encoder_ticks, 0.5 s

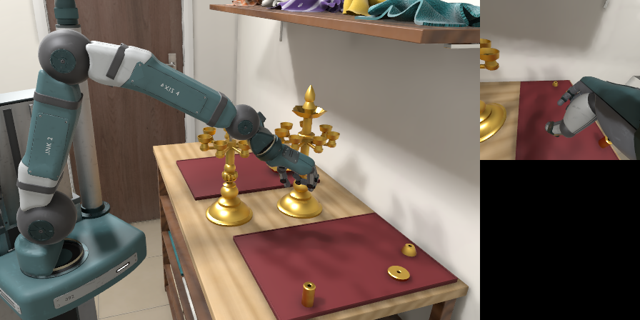R joints -49 8 110 16 40, 405 454 193, -14 44 -89, 95 32 1, 27, tips 15 18 124, 15 76 126, 7 44 74. Torso joints 472. Base. Camera 818 -326 619, -56 73 -39, 79 62 3
1486,2141,3303,2233,2503,27,15,18,124,15,76,126,7,44,74,472,0,0,2048

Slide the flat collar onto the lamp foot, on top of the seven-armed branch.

1487,2141,3304,2232,2503,27,15,18,124,15,76,126,7,44,74,472,30,2,2123
